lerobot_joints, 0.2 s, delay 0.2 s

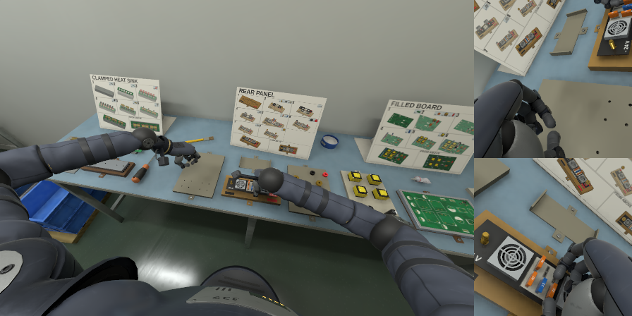R joints 49 22 -76 107 24 -84 76, 474 5 840, -10 8 -99, 99 6 -10, 14, tips 18 26 107, 18 67 108, 7 44 70, -10 41 61, -21 39 55. L joints 70 72 -90 107 86 -38 -12, 500 293 894, 0 0 -100, -73 69 0, 0, tips 18 -37 106, 18 -57 108, 7 -43 74, -10 -40 66, -21 -39 59. Torso joints 718. Base. Camera 127 16 1426, 64 13 -76, 19 -98 0
{"right_j1.pos": 48.5, "right_j2.pos": 22.0, "right_j3.pos": -75.6, "right_j4.pos": 107.0, "right_j5.pos": 23.6, "right_j6.pos": -84.2, "right_j7.pos": 75.6, "right_grip.pos": 15, "right_thumb_x.pos": 17.7, "right_thumb_y.pos": 26.2, "right_thumb_z.pos": 106.8, "right_index_x.pos": 17.7, "right_index_y.pos": 67.2, "right_index_z.pos": 108.0, "right_middle_x.pos": 6.5, "right_middle_y.pos": 43.9, "right_middle_z.pos": 70.2, "right_ring_x.pos": -9.7, "right_ring_y.pos": 41.1, "right_ring_z.pos": 61.0, "right_little_x.pos": -21.3, "right_little_y.pos": 39.0, "right_little_z.pos": 55.3, "left_j1.pos": 70.2, "left_j2.pos": 72.2, "left_j3.pos": -89.6, "left_j4.pos": 106.5, "left_j5.pos": 86.1, "left_j6.pos": -37.7, "left_j7.pos": -12.0, "left_grip.pos": 0, "left_thumb_x.pos": 17.6, "left_thumb_y.pos": -37.0, "left_thumb_z.pos": 106.5, "left_index_x.pos": 18.4, "left_index_y.pos": -57.1, "left_index_z.pos": 108.3, "left_middle_x.pos": 6.7, "left_middle_y.pos": -43.4, "left_middle_z.pos": 73.7, "left_ring_x.pos": -9.6, "left_ring_y.pos": -40.1, "left_ring_z.pos": 65.7, "left_little_x.pos": -21.1, "left_little_y.pos": -39.3, "left_little_z.pos": 59.4, "t1.pos": 718.0, "forward.pos": 0.0, "left.pos": 0.0, "turn_left.pos": 0.0}

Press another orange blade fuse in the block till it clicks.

{"right_j1.pos": 50.1, "right_j2.pos": 23.5, "right_j3.pos": -74.0, "right_j4.pos": 109.7, "right_j5.pos": 26.1, "right_j6.pos": -86.4, "right_j7.pos": 73.9, "right_grip.pos": 15, "right_thumb_x.pos": 17.6, "right_thumb_y.pos": 26.4, "right_thumb_z.pos": 106.8, "right_index_x.pos": 17.9, "right_index_y.pos": 67.5, "right_index_z.pos": 107.9, "right_middle_x.pos": 5.8, "right_middle_y.pos": 43.0, "right_middle_z.pos": 73.6, "right_ring_x.pos": -9.7, "right_ring_y.pos": 40.1, "right_ring_z.pos": 66.0, "right_little_x.pos": -21.5, "right_little_y.pos": 38.9, "right_little_z.pos": 58.2, "left_j1.pos": 68.2, "left_j2.pos": 65.3, "left_j3.pos": -88.2, "left_j4.pos": 116.4, "left_j5.pos": 55.3, "left_j6.pos": -44.6, "left_j7.pos": 30.9, "left_grip.pos": 0, "left_thumb_x.pos": 17.7, "left_thumb_y.pos": -37.2, "left_thumb_z.pos": 106.4, "left_index_x.pos": 18.2, "left_index_y.pos": -57.3, "left_index_z.pos": 108.4, "left_middle_x.pos": 6.7, "left_middle_y.pos": -43.3, "left_middle_z.pos": 73.8, "left_ring_x.pos": -9.7, "left_ring_y.pos": -40.1, "left_ring_z.pos": 65.2, "left_little_x.pos": -20.8, "left_little_y.pos": -38.9, "left_little_z.pos": 59.1, "t1.pos": 718.0, "forward.pos": 0.0, "left.pos": 0.0, "turn_left.pos": 0.0}
